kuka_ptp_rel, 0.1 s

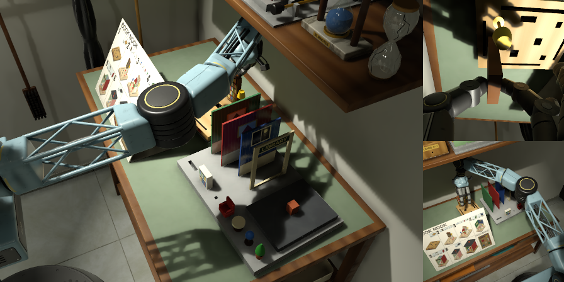R joints 11 82 88 51 -65 88 -152, 897 295 148, -13 30 -95, -97 -23 6, 12, tips 0 -19 175, 30 95 177, 0 17 178, -30 96 176. Torso joints 465. Base. Camera 374 -700 973, 28 64 -71, 92 -40 0

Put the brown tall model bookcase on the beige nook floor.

PTP_REL {A1 -0.02, A2 0.17, A3 -0.16, A4 0.08, A5 -0.03, A6 -0.25, A7 0.00}
GRIP(0.0)
